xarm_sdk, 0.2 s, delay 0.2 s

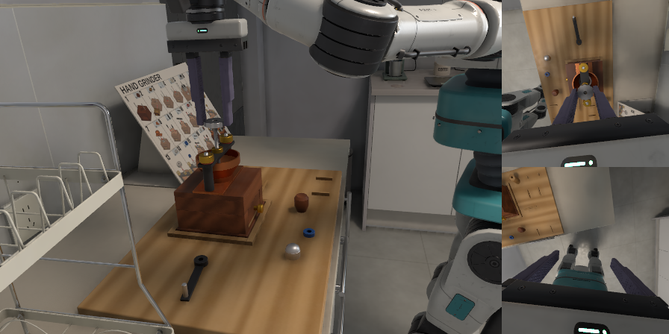R 305 7 347, 0 0 -100, 0 -100 0, 128. L 428 482 231, 0 0 -100, 92 40 0, 39. Base. Camera -36 998 415, 56 -74 -38, -81 -58 -5
right.set_servo_cartesian([304.9, 6.7, 347.0, -180.0, 0.0, 0.0])
right.set_gripper_position(850)
left.set_servo_cartesian([427.9, 481.8, 231.4, 179.9, 0.0, 113.3])
left.set_gripper_position(259)
base.move(0.0, 0.0, 0.0)

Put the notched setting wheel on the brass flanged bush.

right.set_servo_cartesian([304.8, 6.6, 347.1, -180.0, 0.0, 0.0])
left.set_servo_cartesian([428.1, 481.9, 209.4, 179.9, 0.0, 113.3])
left.set_gripper_position(194)
base.move(-0.1, 0.1, 0.0)
